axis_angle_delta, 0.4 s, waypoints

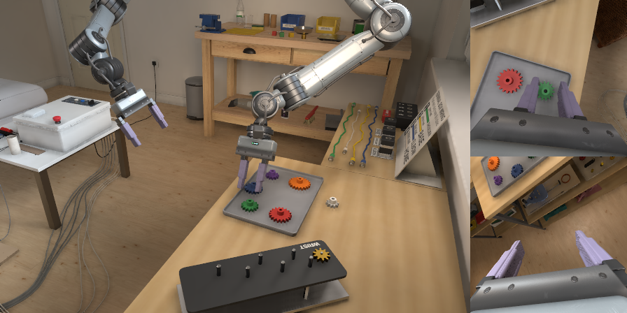R 411 15 136, -21 50 -84, 97 1 -24, 94. L 363 354 76, 49 19 -85, 36 -93 0, 36. Base. Camera 980 816 573, -68 -56 -47, -65 76 2

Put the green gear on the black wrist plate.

right position: 0.0 0.0 -1.0
left position: 0.0 0.0 -1.0
base: 0.0 0.0 0.0
